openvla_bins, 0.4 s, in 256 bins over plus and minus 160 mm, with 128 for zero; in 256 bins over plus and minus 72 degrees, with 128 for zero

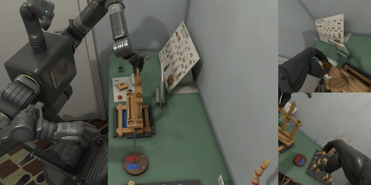R -181 171 837, 42 60 68, 89 -40 -20, 46, tips 15 16 124, 24 77 125, 6 77 125, -10 40 66, -21 39 59. L -7 -107 1139, 1 71 70, -41 65 -64, 17, tips 16 -30 124, 24 -61 125, 6 -63 125, -10 -40 61, -21 -40 55. Base. Camera 1021, 0 -71 -71

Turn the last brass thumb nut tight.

128 128 128 128 128 128 121 128 128 128 128 128 128 128 128 128 128 128 128 128 128 128 126 128 128 129 187 187 6 128 124 127 128 129 128 128 129 128 128 127 126 127 127 126 128 128 128
